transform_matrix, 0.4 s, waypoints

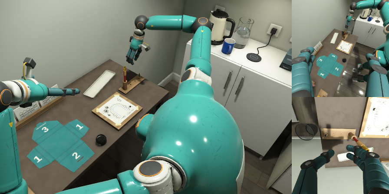R 428 -492 186, 15 7 -99, 18 98 10, 30, tips 0 -24 145, 12 23 147, -12 23 147. L 422 134 501, 13 -80 -59, -99 -15 -3, 126, tips 0 75 145, 12 -74 147, -12 -74 147. Base. Camera -18 533 999, 23 -67 -70, -93 -37 5
right matrix: -0.971 0.185 0.150 0.428 0.197 0.978 0.069 -0.492 -0.134 0.097 -0.986 0.186; gripper: 0.030; thumb: 0.000 -0.024 0.145; index: 0.012 0.023 0.147; middle: -0.012 0.023 0.147
left matrix: 0.064 -0.989 0.134 0.422 -0.583 -0.146 -0.799 0.134 0.810 -0.027 -0.586 0.501; gripper: 0.126; thumb: 0.000 0.075 0.145; index: 0.012 -0.074 0.147; middle: -0.012 -0.074 0.147
base: 0.000 0.000 0.000

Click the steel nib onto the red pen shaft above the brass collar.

right matrix: -0.781 0.563 0.272 0.414 0.597 0.800 0.060 -0.540 -0.183 0.209 -0.961 0.114; gripper: 0.029; index: 0.012 0.023 0.146; middle: -0.012 0.023 0.146
left matrix: 0.065 -0.989 0.133 0.422 -0.583 -0.146 -0.799 0.134 0.810 -0.026 -0.586 0.500
